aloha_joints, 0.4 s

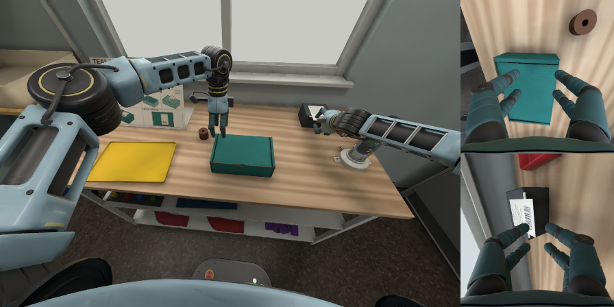R joints 100 52 -119 86 -135 35 70, 696 -333 94, 79 -6 -61, -61 5 -79, 23, tips 18 -19 131, 19 20 131, -19 19 131, -19 -20 131. L joints 105 15 -107 61 -68 89 44, 558 88 140, -9 -1 -100, 100 0 -9, 52, tips 18 34 131, 19 -34 131, -19 -34 131, -19 35 131. Torso joints 606. Base. Head 6 50. Camera 131 6 521, 63 6 -77, 10 -100 0
[1.826, 0.258, -1.866, 1.068, -1.181, 1.553, 0.762, 0.46, 0.018, 0.034, 0.131, 0.019, -0.034, 0.131, -0.019, -0.034, 0.131, -0.019, 0.035, 0.131, 1.739, 0.916, -2.071, 1.493, -2.356, 0.603, 1.228, 0.21, 0.018, -0.019, 0.131, 0.019, 0.020, 0.131, -0.019, 0.019, 0.131, -0.019, -0.020, 0.131, 0.606, 0.000, 0.000, 0.000, 0.098, 0.880]

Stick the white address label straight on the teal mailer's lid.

[1.826, 0.260, -1.868, 1.071, -1.183, 1.551, 0.762, 0.47, 0.018, 0.035, 0.131, 0.019, -0.034, 0.131, -0.019, -0.034, 0.131, -0.019, 0.034, 0.131, 1.725, 0.910, -2.067, 1.470, -2.371, 0.592, 1.233, 0.21, 0.018, -0.020, 0.131, 0.019, 0.020, 0.131, -0.019, 0.020, 0.131, -0.019, -0.020, 0.131, 0.606, 0.000, 0.000, 0.000, 0.098, 0.880]
